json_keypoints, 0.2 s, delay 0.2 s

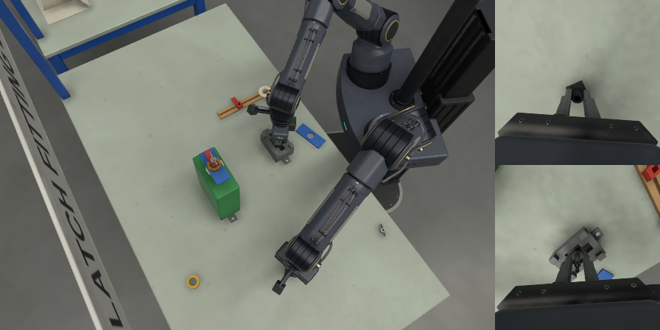R 440 136 60, 0 0 -100, -20 -98 0, 20. L 456 542 25, 0 0 -100, 66 -75 0, 22. Base. Camera 611 711 1158, -5 -41 -91, -99 11 1
{"right": {"points": [440.3, 136.0, 179.8, 444.2, 155.6, 59.8, 436.1, 116.0, 59.9]}, "left": {"points": [455.8, 541.9, 145.3, 469.5, 525.8, 25.4, 442.1, 557.2, 25.2]}, "base": [0.0, 0.0, 0.000]}

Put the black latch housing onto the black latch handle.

{"right": {"points": [440.9, 136.3, 198.0, 448.8, 175.5, 77.9, 432.7, 96.7, 78.0]}, "left": {"points": [455.1, 540.3, 159.9, 465.6, 528.3, 40.0, 444.9, 552.0, 39.9]}}
